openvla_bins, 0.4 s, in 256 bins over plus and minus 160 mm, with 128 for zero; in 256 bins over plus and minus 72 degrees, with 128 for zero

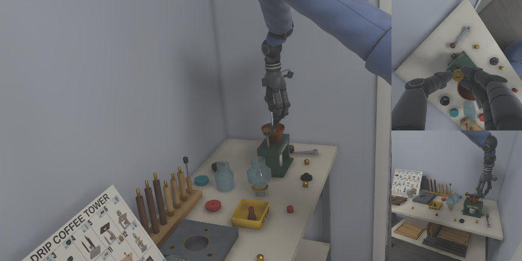R 320 -69 1751, 14 92 37, 34 31 -89, 17, tips 0 -20 177, 15 19 178, -15 19 178. Base. Camera 1620, -13 -92 -37

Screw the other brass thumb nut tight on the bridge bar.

128 127 128 129 136 132 32 128 119 131 128 134 130 128 135 129 128 128 128
